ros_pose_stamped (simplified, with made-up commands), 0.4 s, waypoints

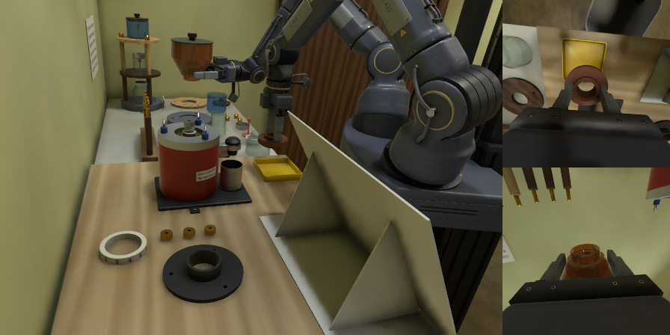R 620 -247 262, 82 57 0, -57 82 0, 79. L 361 -129 133, 0 1 -100, -33 94 1, 50. Base. Camera 406 836 470, 1 -91 -42, -100 -5 7
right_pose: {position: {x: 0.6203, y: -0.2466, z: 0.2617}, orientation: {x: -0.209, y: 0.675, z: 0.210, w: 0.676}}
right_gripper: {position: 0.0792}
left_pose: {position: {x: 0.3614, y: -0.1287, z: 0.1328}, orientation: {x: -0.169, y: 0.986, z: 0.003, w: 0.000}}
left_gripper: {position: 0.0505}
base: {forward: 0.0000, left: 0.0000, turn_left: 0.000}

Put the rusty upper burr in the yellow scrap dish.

right_pose: {position: {x: 0.6200, y: -0.2467, z: 0.2622}, orientation: {x: -0.209, y: 0.675, z: 0.210, w: 0.676}}
right_gripper: {position: 0.0774}
left_pose: {position: {x: 0.3359, y: -0.1467, z: 0.0851}, orientation: {x: -0.169, y: 0.986, z: 0.002, w: 0.000}}
left_gripper: {position: 0.0405}
base: {forward: -0.0001, left: 0.0001, turn_left: 0.000}
